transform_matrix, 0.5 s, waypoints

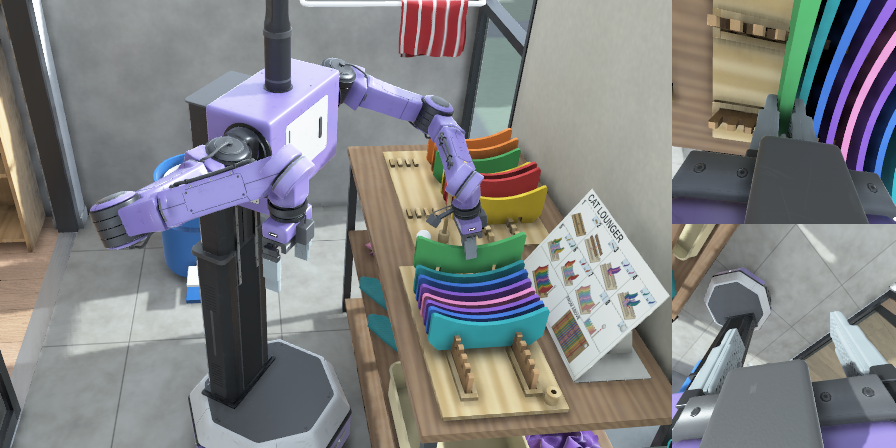R 329 -428 419, 0 0 -100, 0 -100 0, 94. L 532 126 161, 17 12 -98, 56 -83 0, 15. Base. Camera 838 -1285 1244, -35 73 -59, 89 46 4
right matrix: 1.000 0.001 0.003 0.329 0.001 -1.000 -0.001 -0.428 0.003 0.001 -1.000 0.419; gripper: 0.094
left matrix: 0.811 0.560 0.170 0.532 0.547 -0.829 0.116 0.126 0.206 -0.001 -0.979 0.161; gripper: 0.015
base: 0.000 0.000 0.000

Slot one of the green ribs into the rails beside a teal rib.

right matrix: 1.000 0.000 0.003 0.329 0.000 -1.000 0.000 -0.429 0.003 0.000 -1.000 0.419
left matrix: 0.811 0.560 0.170 0.532 0.548 -0.829 0.116 0.127 0.206 -0.002 -0.979 0.133; gripper: 0.006
